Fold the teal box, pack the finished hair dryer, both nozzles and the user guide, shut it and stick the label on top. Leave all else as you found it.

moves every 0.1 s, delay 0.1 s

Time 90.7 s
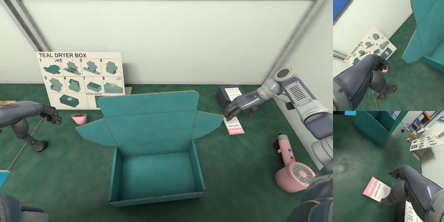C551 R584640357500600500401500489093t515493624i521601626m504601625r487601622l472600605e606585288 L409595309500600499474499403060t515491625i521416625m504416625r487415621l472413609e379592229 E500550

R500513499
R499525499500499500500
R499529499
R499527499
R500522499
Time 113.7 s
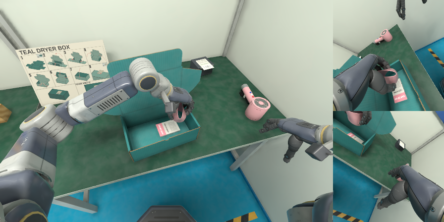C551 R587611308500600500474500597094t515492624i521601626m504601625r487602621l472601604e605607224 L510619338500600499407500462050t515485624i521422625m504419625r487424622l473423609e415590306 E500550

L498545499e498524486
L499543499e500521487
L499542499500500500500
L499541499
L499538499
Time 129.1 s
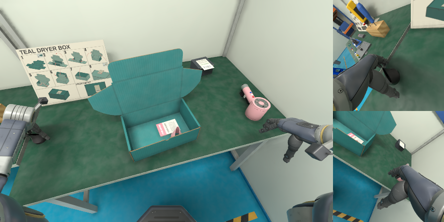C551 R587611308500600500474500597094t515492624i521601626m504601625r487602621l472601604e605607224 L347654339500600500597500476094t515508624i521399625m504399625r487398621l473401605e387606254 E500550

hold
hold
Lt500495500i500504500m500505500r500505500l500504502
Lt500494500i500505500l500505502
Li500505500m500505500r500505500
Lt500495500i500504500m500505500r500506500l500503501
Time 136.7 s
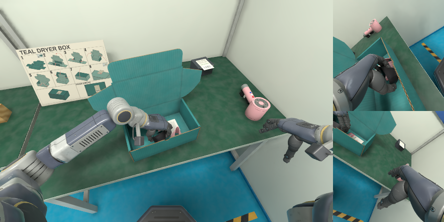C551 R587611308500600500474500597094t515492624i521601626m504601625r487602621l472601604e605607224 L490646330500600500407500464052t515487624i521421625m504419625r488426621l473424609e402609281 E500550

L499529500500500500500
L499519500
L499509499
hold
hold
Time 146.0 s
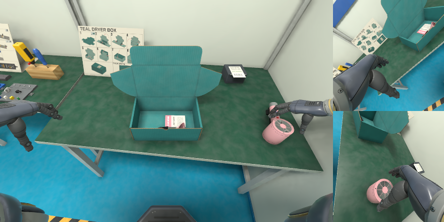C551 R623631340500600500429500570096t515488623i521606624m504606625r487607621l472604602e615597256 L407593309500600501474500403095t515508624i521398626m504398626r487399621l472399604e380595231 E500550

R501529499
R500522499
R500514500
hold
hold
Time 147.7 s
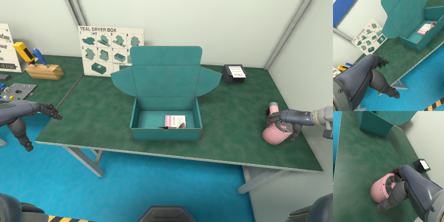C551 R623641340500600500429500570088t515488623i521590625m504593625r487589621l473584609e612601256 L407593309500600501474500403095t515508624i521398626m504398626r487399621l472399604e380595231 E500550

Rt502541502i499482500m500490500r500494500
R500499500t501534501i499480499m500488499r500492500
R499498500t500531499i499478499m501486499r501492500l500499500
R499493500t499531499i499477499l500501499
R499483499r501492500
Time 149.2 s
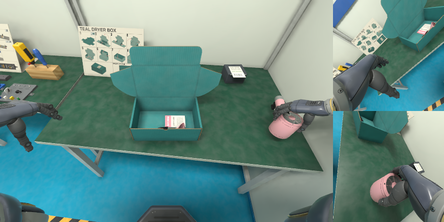C551 R623626340500600500429500570075t516501625i521589626m504593626r487589622l472587610e615595256 L407593309500600501474500403095t515508624i521398626m504398626r487399621l472399604e380595231 E500550

R499496498
Rt495531499r502493500l501502500
hold
hold
R499474499t498530499i499480498r501493500l499499500
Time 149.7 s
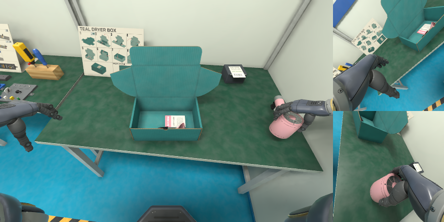C551 R623626339500600500429500570075t513500625i521589626m504593626r487590622l473589609e615595256 L407593309500600501474500403095t515508624i521398626m504398626r487399621l472399604e380595231 E500550

R497452499
R485449498501505499500
R473460496501511500500m500489499l500498500e504495491
R463474494501515500500e500505486
R458488493500517500500t501532499i499483499r501493499l501499500e495514486
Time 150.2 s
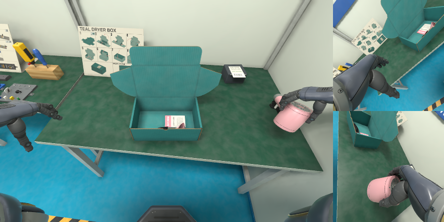C551 R616606338500600500437500578075t512499625i521586625m504590625r487589622l472587609e618591254 L407593309500600501474500403095t515508624i521398626m504398626r487399621l472399604e380595231 E500550

R455495493500518500500l500501500e493517488
R455496493501519500500e493515491
R455497493501519500500e494512495
R455496493501518500500t501531500r501492500l500499500e495508501
R454496493500518500500e497504508
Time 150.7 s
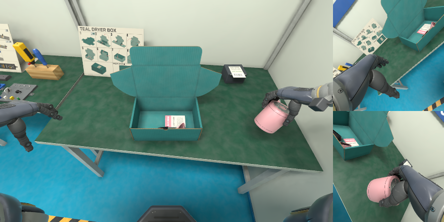C551 R591605335501600500468500595075t513498625i521586625m504590625r488589622l472588609e614599250 L407593309500600501474500403095t515508624i521398626m504398626r487399621l472399604e380595231 E500550

R452497494500518500500e498501516
R450497497500517500500e499497526
R448497500500516500500e497493539
R447497504500514500500e492490550
R447497507501511500500e486488554
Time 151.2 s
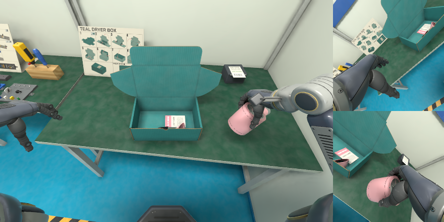C551 R561604334500600500502500600075t514498625i521586625m504590625r488588622l472587609e612597267 L407593309500600501474500403095t515508624i521398626m504398626r487399621l472399604e380595231 E500550

R449497511501507499500e480486556
R450498514500505499500e475486555
R450498516500504500500e469487551
R450499516500503500500e465487546
R450499516e462488541
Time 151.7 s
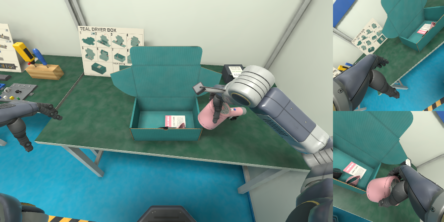C551 R533605342500600500512500599075t514498625i521586625m504590626r488588622l472587609e597590295 L407594309500600501474500403095t515508624i521398626m504398626r487399621l472399604e380595230 E500550

R450498516501502500500e460489536
R451498516501503500500e457488532
R451498517t501531500m499491499r501494499l500501500e455486528
R451498516500502499500e454486524
R451498516501503499500e453488519
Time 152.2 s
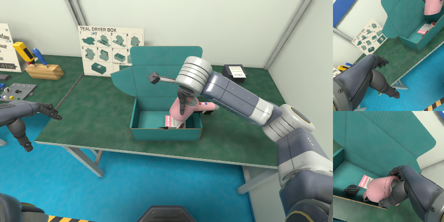C551 R508605351500600500515500599075t515498625i521586625m504590625r487588622l472587609e573583312 L407593309500600501474500403095t515508624i521398626m504398626r487399621l472399604e380595230 E500550

R450498516501502500500r501493500l501499500e453487515
R451499516501502501500e455489510
R453503515501502501500e455491506
R458510513e460495502
R474523508501500500500e477505498
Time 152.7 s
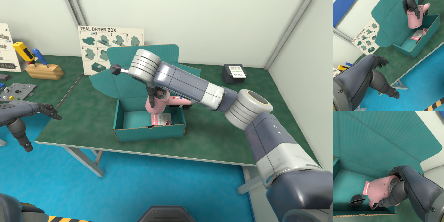C551 R481607361501600500521500598075t515498625i521586626m503590625r487588622l473586609e547578317 L407594309500600501474500403095t515508624i521398626m504398626r487399621l472399604e381595230 E500550

R491536503e494516495
R501543500500500501500e503523493
R504545499e505522493
R504543499t499528499i499489499m501490499l500501500e505520493
R505539499e504519493
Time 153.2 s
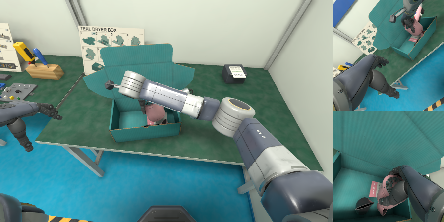C551 R476628362502600501520499598065t516505625i522580625m503589625r487591622l472588609e546587314 L408594309500600501474501403095t515508624i521398626m504398626r487399621l472399604e381595231 E500550

R504531499e503515494
R504521498t497523499i499492500m501495500r501490500l502495502e503510495
R504510498e503506497
Rt496522499m501497500l503490503e503503499
R503501499l504494502
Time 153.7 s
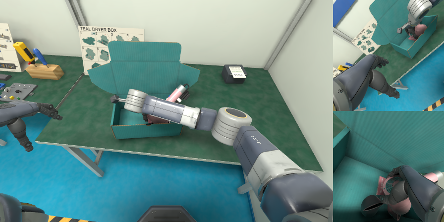C551 R476640362502600501520499598057t517509625i521579626m504585626r487589622l470594607e546592312 L408594309500600501474501403095t515508624i521398626m504398626r487399621l472399604e381595231 E500550

Rt495522498
R503499499t494522498
R502495499l504493502
R500490499500500501500l505493502
R499486499501500502500t494521498
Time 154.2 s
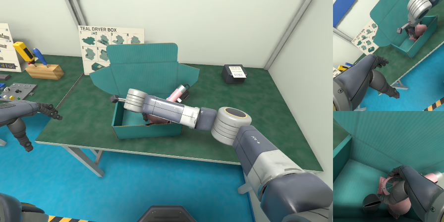C551 R476638362502600501520499598056t516511625i521579626m504585626r487589622l470594608e545591312 L408593309500600501474500403095t515508624i521398626m504398626r487399621l472399604e381594231 E500550

R498483499502500504500t494521498l506489503
R499481499503501506500r501492499l507489503
R498479499504502507500
R498479500505502507500l509491502e506496502
R498481500504501506500t493521498m499497499r501491499l510494501e506495502
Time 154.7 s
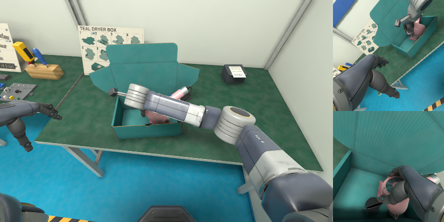C551 R474628363488599508523494597057t517510625i521579626m505585626r488589622l469592608e549591312 L408593309500600501474501403095t515508624i521398626m504398626r487399621l472399604e381595230 E500550

R499487500l511494501
R500494499501500500500t491522498l512494501
Rr500491499
hold
R501497499500500498500l511495501
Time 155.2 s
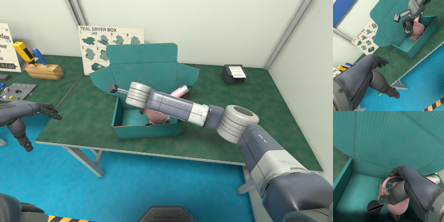C551 R473627363486599510523494597057t517510625i521578626m504585626r488588622l471592608e550590312 L407594309500600501474500403095t515508624i521398626m504398626r487399621l472399604e381595230 E500550

Rt491522498
R497494499
R490488501500500500500
R483487502502500502500l511493501
R479492502504501504500l512493501
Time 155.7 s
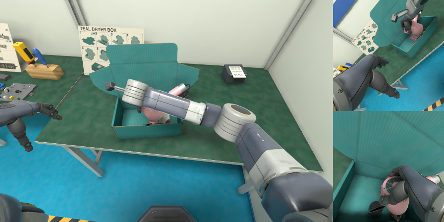C551 R467623364483598511524493597057t516509625i521578626m504585626r488588622l471593608e546589313 L407594309500600501474500403095t515508624i521398626m504398626r487399621l472399604e381595230 E500550

R477497501505501506500i499495499l512494501
R477497502506501507500l512495501e487501498
R479499503507502509500e491502498
R481501503508502511500t491522498e495507496
R484503504509502513500e499512494
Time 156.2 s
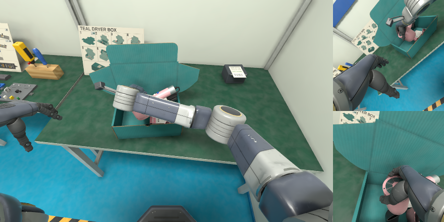C551 R454624367465591524529486595057t516509625i521578625m504585626r488588622l471594607e541591311 L408593309500600501474500403095t515508624i521398626m504398626r487399621l472399604e381594230 E500550

R486504504510502514500e501514493
R491504502508502510500l512495501e501510494
R497501500504501504500e500504497
Rl512494501
R502497499500500499500l511495501
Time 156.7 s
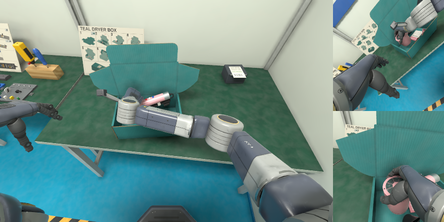C551 R450626369454582533533482593057t514509625i521578625m504585625r488589622l472595607e541596309 L408594309500600501474501403095t515508624i521398626m504398626r487399621l472399604e381595230 E500550

hold
R502502498502501502500i499496500r500491500l510493501
R503511497506502508500l510494501
R503517496507502510500l510495501
R503516497505501507500t494523499e507513492
R502514498503500503500l511493501e503507495
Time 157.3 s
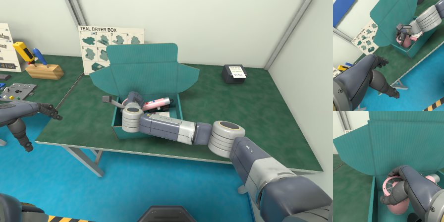C551 R450631368445573540538479590057t514509625i521578626m504585625r487589622l472595607e545603305 L408594309500600501474500403095t515508624i521398626m504398626r487399621l472399604e381595230 E500550

R502513499502500501500r501492499l510493502e500506496
R501509499i499495499l510494501e499504497
R501503498e499501499
Rt494523498l510493502e499498501
Ri499495500
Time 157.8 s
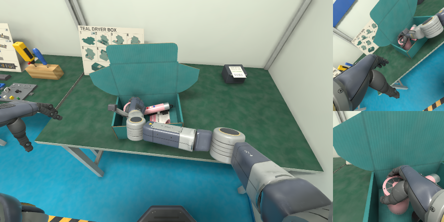C551 R450637368443571541538478590058t514508625i521578625m504585625r488589622l472595607e545605303 L408594309500600501474500403095t515508624i521398626m504398626r487399621l472399604e381595230 E500550

Rt495523498l509492502
R502498499500501500500l509494501
R501499499500501501500t496517499i499496500m500498500r500493500l505496501
R501499499500500500500t498506500i500499500m500499500r500498500l502498501
Rt500500501i500501500m500501500r500501500l500501500
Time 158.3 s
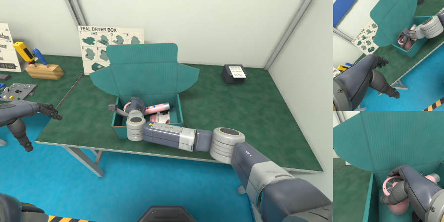C551 R450637369442570542539478590058t515509625i521578626m504585626r487589622l471595607e545605303 L408594309500600501474501403095t515508624i521398626m504398626r487399621l472399604e381595230 E500550

Rt500499501i500503500m500503500r500503500
Rt500498501i500504500m500504500r500504500l501502499
Rt499498500i500504500m500505500r500504500l501502499
Rt499489499i499516499m500511500r500510500l502505497
Rt499487498i499518499r500506500l503507496
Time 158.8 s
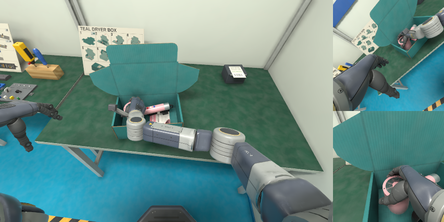C551 R450637369443571542539478590081t515497625i521591626m504595626r487598622l470598606e545605304 L408594309500600501474501403095t515508624i521398626m504398626r487399621l472399604e381595231 E500550

Rt500486497i500512500r500503500l502508496
Ri500503500m500501499l503508495
Rt500501500i500498500m500500499l500501500
R501499499t500513503i500494501m500498500l499500500
Rt500503501i500501500m501500500l499497502
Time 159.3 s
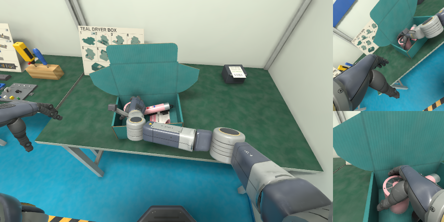C551 R450637369443571542539478590090t515492624i521597626m504598625r487599622l472604603e545605304 L408594309500600501474501403095t515508624i521398626m504398626r487399621l472399604e381595231 E500550

Rt500505501i500499500m500499500l500496502
Rt500499499i500503499m500501500
Rl500497502
R501499499l500498501
hold
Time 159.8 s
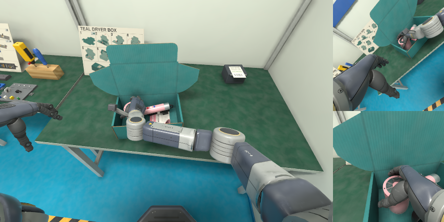C551 R450637369443571542539478590088t515495624i521598625m504598625r487599622l472599605e545605304 L408594309500600501474501403095t515508624i521398626m504398626r487399621l472399604e381595231 E500550

R501497499l501500500
R501490498
R501483497l500501500
R502477496e503492506
R503473495e503490507
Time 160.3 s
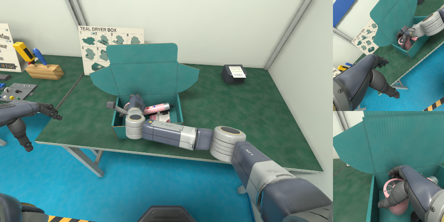C551 R451629368443571542539478590088t515495624i521598625m504598625r487599622l472599605e546604305 L408594309500600501474501403095t515508624i521398626m504398626r487399621l472399604e381595231 E500550

R504468494e504491507
R504467493e503491506
R503478496
hold
hold
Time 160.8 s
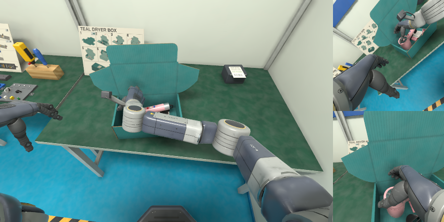C551 R452618366443571542539478590088t515495624i521598625m504598625r487599622l472598605e547600307 L408594309500600501474501403095t515508624i521398626m504398626r487399621l472399604e381595231 E500550

hold
R501499499
hold
R502499499
hold
R502500499
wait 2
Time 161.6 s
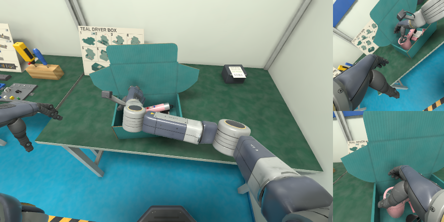C551 R452619366443571542539478590088t515495624i521598625m504598625r487599622l472598605e548600307 L408594309500600501474501403095t515508624i521398626m504398626r487399621l472399604e381595231 E500550

hold
B499504503
B497515510
R499499499 B495527519
B494531522
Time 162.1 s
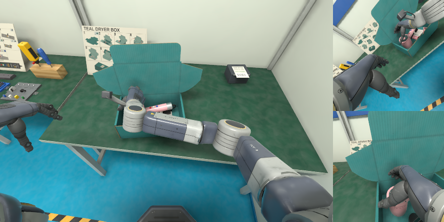C551 R451618366442570542539479590088t515495624i521598625m504598625r487599622l472598605e545600307 L407593309499600500474500403095t515508624i521398626m504398626r487399621l472399604e378595230 E500550

B495525518
B498512509
hold
L511496501499500501500
hold
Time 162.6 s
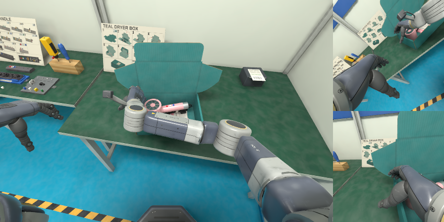C551 R452618366443570542539479590088t515495624i521598625m504598625r487599622l472598605e547600307 L408593309499600500475500403095t515508624i521398626m504398626r487399621l472399604e379594231 E500550

hold
hold
hold
hold
hold
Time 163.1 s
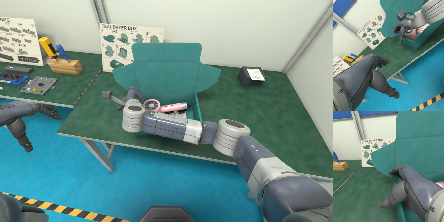C551 R452619366443571542539478590088t515495624i521598625m504598625r487599622l472598606e548600307 L408594309500600500475500403095t515508624i521398626m504398626r487399621l472399604e381594231 E500550

hold
R522496500500500501500t500505500i500495500m500496500r500497500l500496502 Lt500496500i500501500m500504500r500505500l500503502
R544492501499501503500t500513500i500487500m500488500r500489500l500489504e539509493 Lt500488500i500509500m500511500r500512500l501510504
R553491502499501504500t500513500i500487500m500488500l500489503e546509489 Lt500488500i500510500m500511500r500513500
R553492501499501504500t500512500i500488500m500488500r500489500l500490502e544509485 L505497501t500489500i500510500m500511500r500512500l500507503
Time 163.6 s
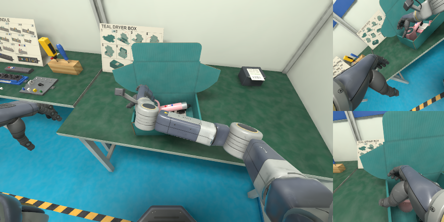C551 R467616367441569542540480589067t515505624i521587625m504588625r487590622l472589609e562604304 L408594309500600500475500403076t515498625i521407626m504408626r487409621l473407608e381594231 E500550

R551492501498501503500t500501500i500499500m500499500r500492500e542508483 L515491515502499500500t500489500i500509500m500512500r500512500l500511502
R550492502498501503500t500510500i500495500m500497500r500492500l500495500e540506481 L526484529504498499500t500488500i500510500m500512500r500512500l500515501
R551492503499501503500t500502500m500497500r500498500l500497500e539504478 L532481536504498499500t500489500i500509500m500512500r500512500l500512500
R552492502499501503500t500504500i500495500m500495500r500496500l500497500e538502476 L533480537505498499500t500490500i500510500m500512500r500511500l500509499
R551492501498501504500t500502500i500497500m500495500l500499500e536501474 L534479535505498499500t500491500i500511500m500506500r500505500l500504500
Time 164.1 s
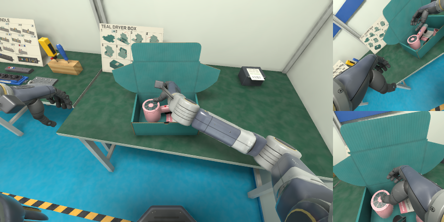C551 R495612368438566541543485589053t515513624i521580625m504582625r487582622l472581609e584607292 L421586324501600506478506403045t515483625i521421626m504425626r487427621l473424609e375585249 E500550

R551492501499501504500t501512499i500494500m500498500e534499473 L533479534505498499500t500492500i500511500m500506500r500504500l500505500
R551491501499501503500t500502500i500499500m500498500e532496473 L533480535505499500500t500497500
R551492502499501503500t500499500e531493473 L533481536505498500500i500503499m500502499
R551492502499501503500e529490473 L533480536505498499500t500494499i500504499m500503499
R552492502498501503500e527488473 L533480535506498499500t500498500i500501500m500501500
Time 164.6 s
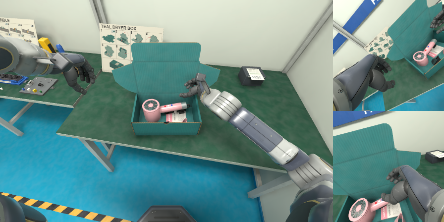C551 R526607370434563541546491588047t515516624i521578625m504579625r487579622l472581609e602604277 L440574347502599515481515403027t515474624i521433625m504432625r487431621l473429609e378571275 E500550

R551491502498501503500e526485474 L533480535506498499500t500499500
R551491502499501503500e525483474 L532480535505498499500i500499500
R551492501499501504500e523481475 L532480535505498499500
R551492501499501504500e520479476 L532481535505498499500
R551492502499501503500e517478479 L532480535505499499500
